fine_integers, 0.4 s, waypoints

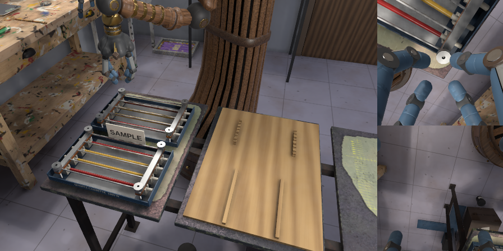R 462 -353 236, 0 0 -100, 0 100 0, 195, tips 0 -110 179, 109 0 179, 0 109 179, -109 0 179. L 623 80 126, 1 -1 -100, 95 31 0, 44, tips 0 32 179, 32 0 179, 0 -31 179, -32 0 179. Camera 1049 1027 730, -48 -59 -65, -77 63 -1
46199,-35348,23603,-9,-31387,-8,19540,0,-10960,17892,10938,2,17899,0,10940,17898,-10939,2,17899,62261,8049,12631,18461,25322,-21,4423,0,3238,17893,3177,-18,17879,-27,-3145,17922,-3158,-6,17898

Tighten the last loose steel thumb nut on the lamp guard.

46195,-35343,23630,-9,-31392,-10,19540,0,-10955,17894,10935,2,17900,0,10935,17900,-10935,2,17900,59515,8761,16441,15047,27571,-6,8995,0,5473,17891,5442,-20,17873,-12,-5504,17917,-5444,-5,17892
